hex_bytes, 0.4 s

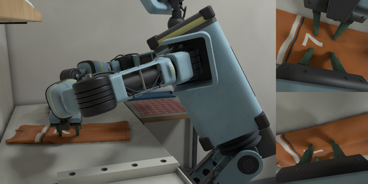R -282 426 1188, 1 97 -25, 100 0 7, 56. L -278 425 1117, -5 82 57, 100 1 8, 56. Base. Camera 1251, 0 23 97, 100 1 0

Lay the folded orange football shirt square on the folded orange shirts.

81380084D8008008007CB7C780584C8008008007DA800800800
